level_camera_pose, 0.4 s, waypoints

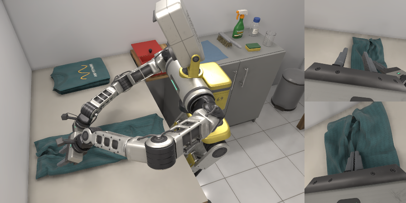R -392 929 699, -50 81 -33, -33 17 93, 1. L -370 819 556, -72 69 2, -9 -13 99, 46. Base. Camera 1748, -1 68 73, 100 1 0
R402732425450581467467517593001 L408705389428569502491487599046 B500500500

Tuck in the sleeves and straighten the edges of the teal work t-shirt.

R402733425451580467467518593001
